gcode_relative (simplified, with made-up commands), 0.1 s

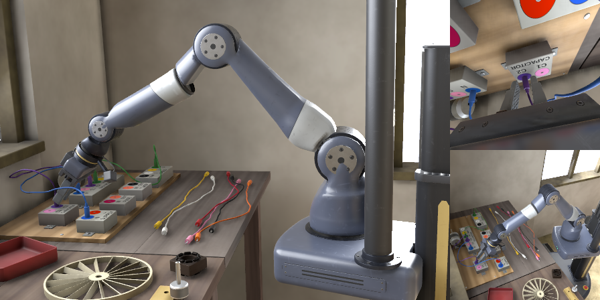R 723 195 70, 59 17 -79, -30 95 -1, 24. Base. Camera -314 1203 458, 48 -86 -20, -88 -48 -4

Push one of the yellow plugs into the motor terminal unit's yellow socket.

G91 G1 X-6.7 Y-1.8 Z9.6 A0.9 B1.4 C-1.2 S24.4
